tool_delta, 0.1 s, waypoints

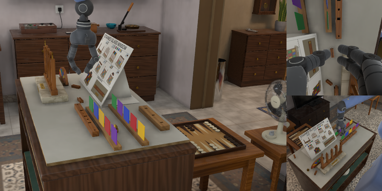R -251 418 1486, -5 100 -1, -95 -5 -31, 15, tips 0 -20 176, 15 18 178, -15 18 178. Base. Camera 610, 1 34 94, 100 -4 0

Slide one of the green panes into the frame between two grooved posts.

R562480534501501491499t500500500i500500500m500499500 B500501500
